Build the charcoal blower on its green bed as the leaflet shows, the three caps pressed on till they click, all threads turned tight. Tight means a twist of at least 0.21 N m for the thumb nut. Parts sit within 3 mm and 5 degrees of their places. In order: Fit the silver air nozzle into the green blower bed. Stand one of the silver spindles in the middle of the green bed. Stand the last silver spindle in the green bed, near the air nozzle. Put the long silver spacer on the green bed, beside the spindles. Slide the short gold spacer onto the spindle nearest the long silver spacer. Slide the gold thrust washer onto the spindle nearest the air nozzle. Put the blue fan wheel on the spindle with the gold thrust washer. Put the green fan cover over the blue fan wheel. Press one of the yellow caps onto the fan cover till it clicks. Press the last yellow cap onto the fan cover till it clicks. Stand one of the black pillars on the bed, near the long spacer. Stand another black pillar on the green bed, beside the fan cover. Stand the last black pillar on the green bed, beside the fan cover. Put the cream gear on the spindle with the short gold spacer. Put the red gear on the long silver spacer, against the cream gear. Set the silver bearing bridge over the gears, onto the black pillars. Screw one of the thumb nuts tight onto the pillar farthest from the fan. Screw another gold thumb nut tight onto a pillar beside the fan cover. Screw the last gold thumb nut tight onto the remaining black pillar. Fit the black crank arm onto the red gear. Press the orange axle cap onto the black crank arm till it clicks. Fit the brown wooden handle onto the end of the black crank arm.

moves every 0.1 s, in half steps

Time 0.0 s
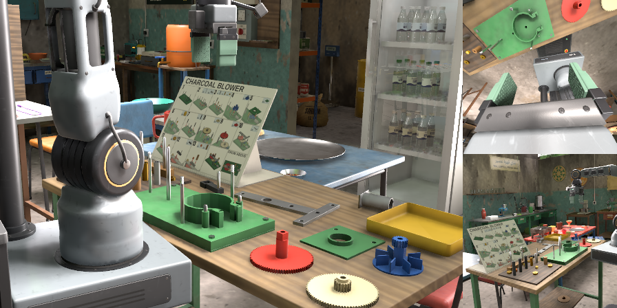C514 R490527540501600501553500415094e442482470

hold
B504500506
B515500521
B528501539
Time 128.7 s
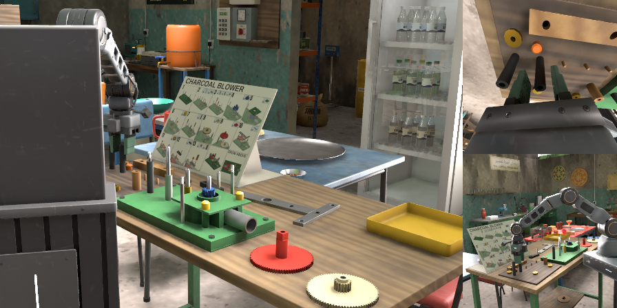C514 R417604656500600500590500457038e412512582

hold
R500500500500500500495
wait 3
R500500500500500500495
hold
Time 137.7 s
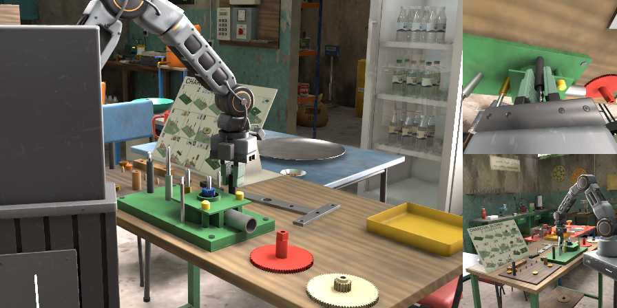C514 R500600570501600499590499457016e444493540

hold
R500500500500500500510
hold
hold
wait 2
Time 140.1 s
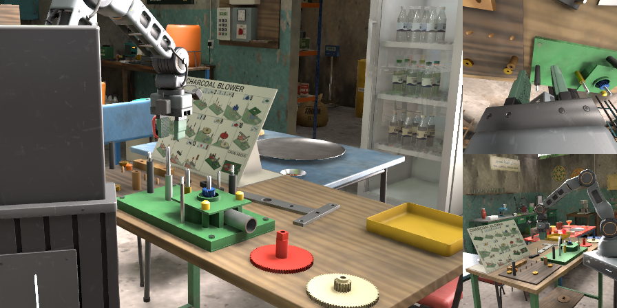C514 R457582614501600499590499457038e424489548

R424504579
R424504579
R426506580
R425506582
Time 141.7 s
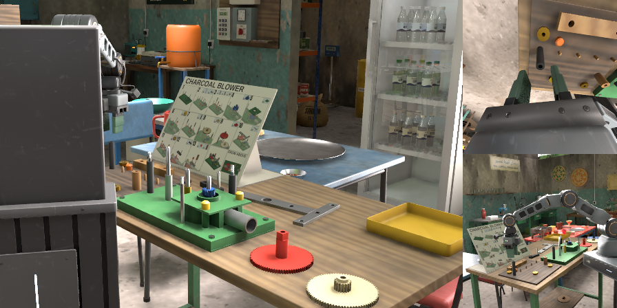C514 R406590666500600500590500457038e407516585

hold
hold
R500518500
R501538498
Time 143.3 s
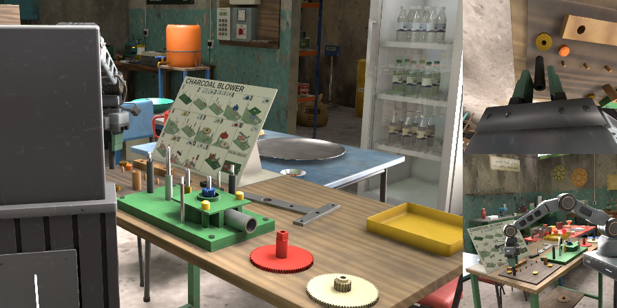C514 R406604666500600500590500457024e407520587

hold
R500500500500500500495
hold
R500500500500500500495
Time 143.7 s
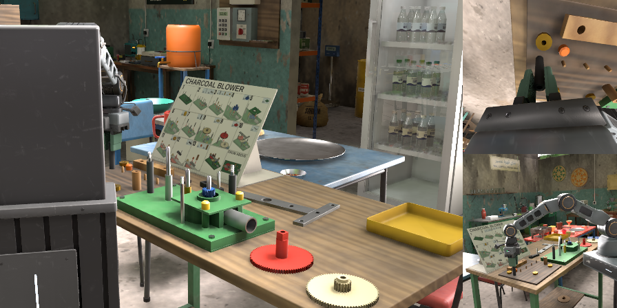C514 R406604666500600500590500457017e407520587

hold
R502500501500500500495
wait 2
R500480500
R501460498
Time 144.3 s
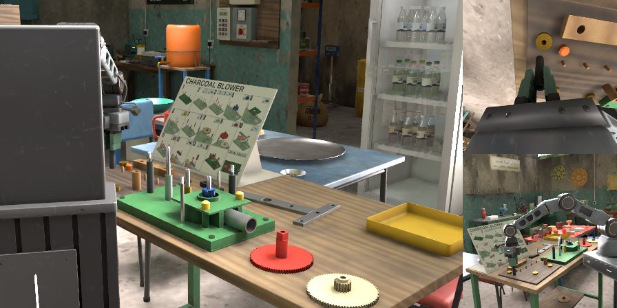C514 R406602666500600500590500457016e408520587

R502438497
R505426489
R515418471
R527418450
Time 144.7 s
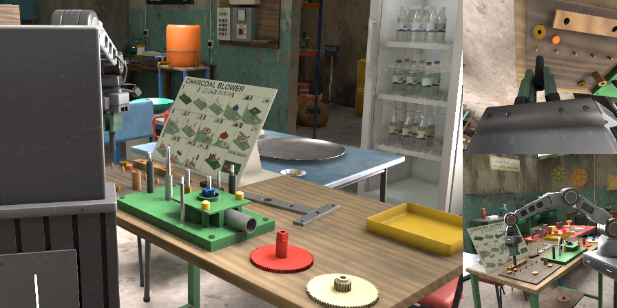C514 R408586663500600500590500457016e408511581

R536434430
R543454416
R548470409
R550482406
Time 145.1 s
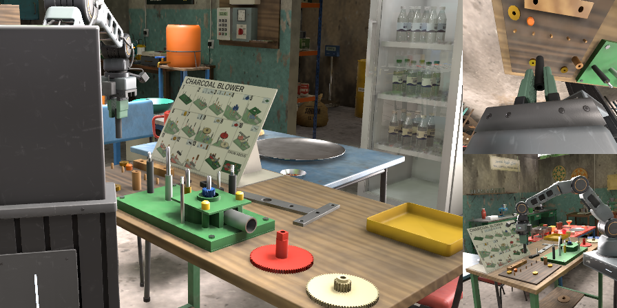C514 R418575645500600500590500457016e412496565

R550488406
R550490406
R551492404
R551492404
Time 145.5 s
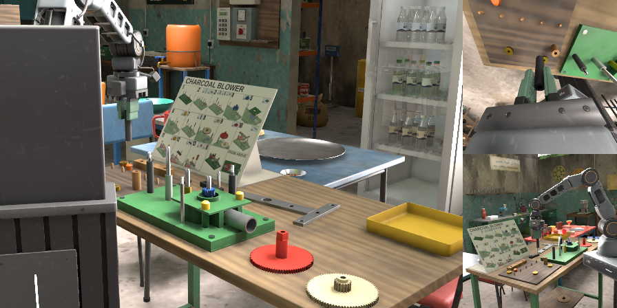C514 R429572624500600500590500457016e414487548

R550490406
R550490406
R551492404
R553492405
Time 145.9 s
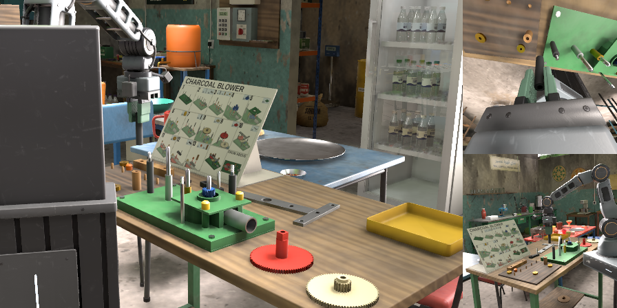C514 R441570603500600500590500457016e413483532

R552492407
R550492406
R551490404
R551490404
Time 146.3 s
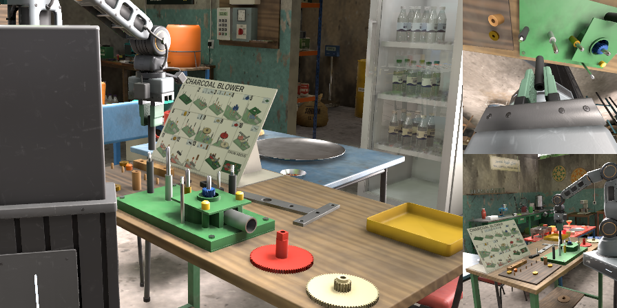C514 R452568583500600500590500457016e408482519

R550490406
R552492407
R552492407
R550494406
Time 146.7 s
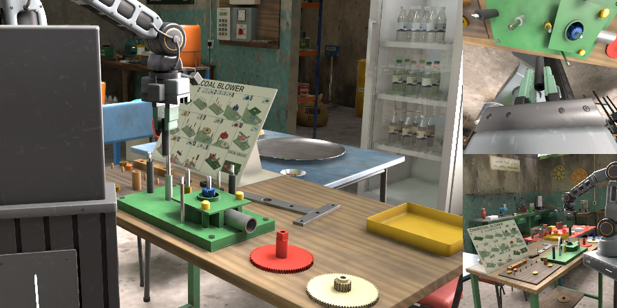C514 R464566562500600500590500457016e401482514

R549500407
R547508418
R532518447
R514524476
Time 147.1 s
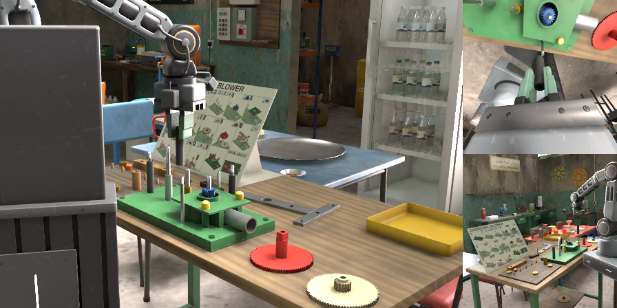C514 R473567545500600500590499457016e400482517

R505518493
R501508498
hold
hold
hold
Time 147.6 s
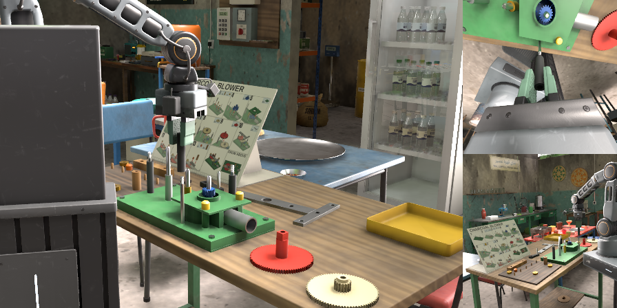C514 R473570544501600499590499457016e402482517

R502504501
R502510501
R502514501
R500516500
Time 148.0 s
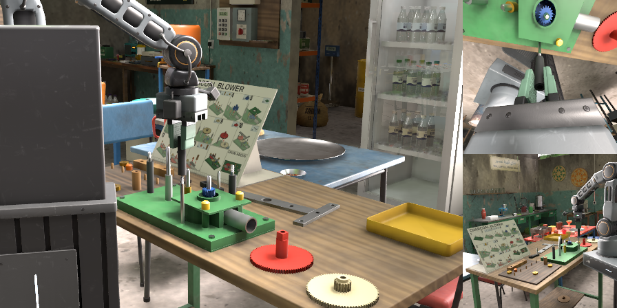C514 R474572544501600499590499457016e403482518

R500518500
R500520500
R500524500
R500524500
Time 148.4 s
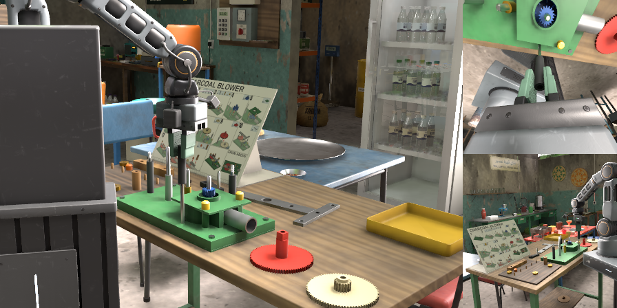C514 R474577544501600499590499457017e406482519

R500514500501500498500
hold
R500500500
hold
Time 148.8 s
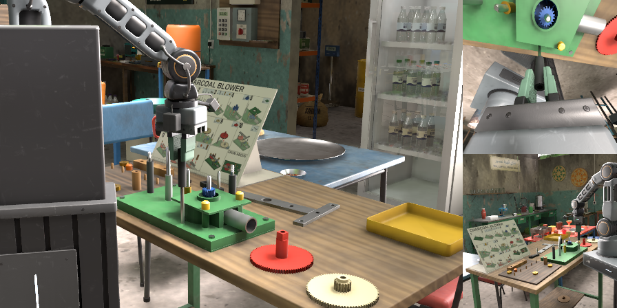C514 R474578544501600499590499457016e406482519

R500504500
R500524500
R500546500
R503560499
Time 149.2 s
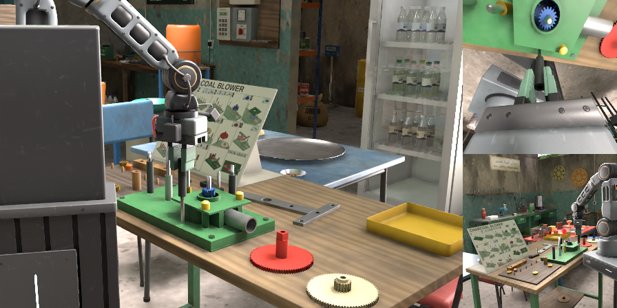C514 R474585544501600499590499457016e410482521

R500564500
R500560500
R500550500
R500534500
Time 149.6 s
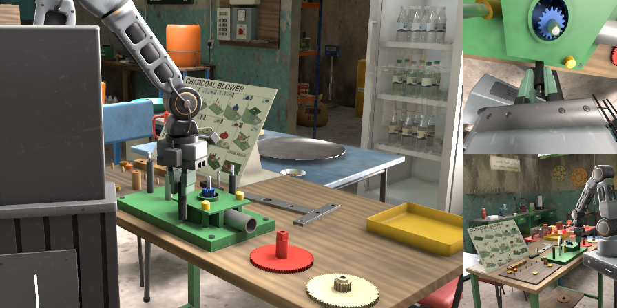C514 R474598544501600499590499457016e421483525

R500518500
R500506500
R500502500
hold
hold
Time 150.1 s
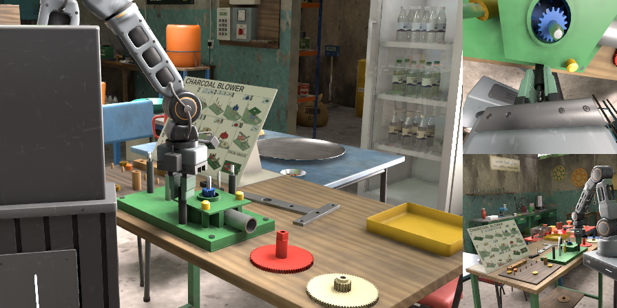C514 R474600544501600500590499457016e423483525

R500500500500500500510
hold
hold
hold
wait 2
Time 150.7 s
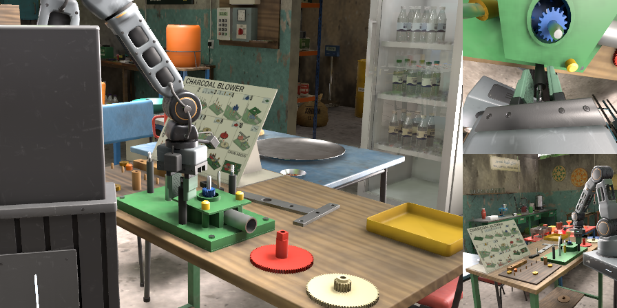C514 R474599544501600500590499457026e423483525

hold
hold
R500482500
R500462500
R500442500
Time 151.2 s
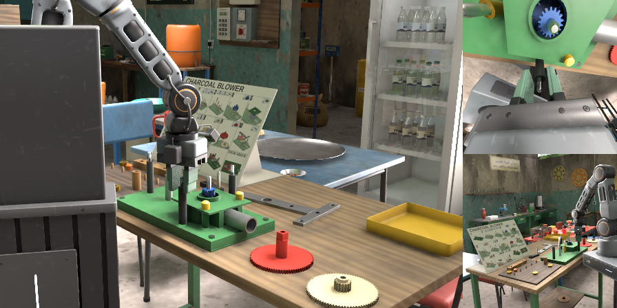C514 R474594544501600500590499457026e419483524

R506434495500502500521
R531444473500504500500
R557464452501506503500
R573486439501508503500
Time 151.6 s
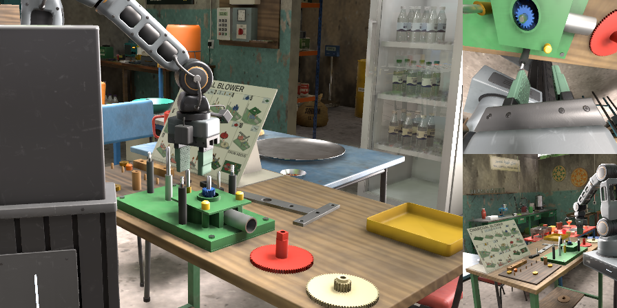C514 R483583537501600500589500454046e414482521

R577502434500508500500
R577512434498510499500
R579516435498512499500
R580518433500512500500
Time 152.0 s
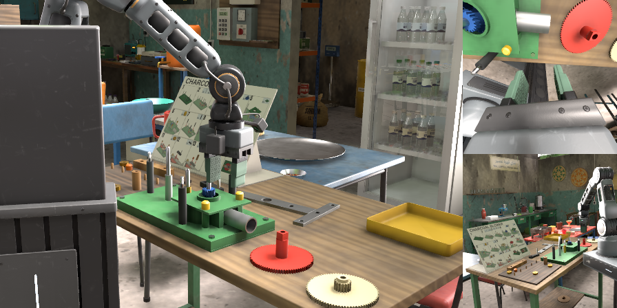C514 R500585522501600500585500447047e429484521

R578518432500512500500
R578518432500512500500
R579518435498512499500
R579518435498512499500
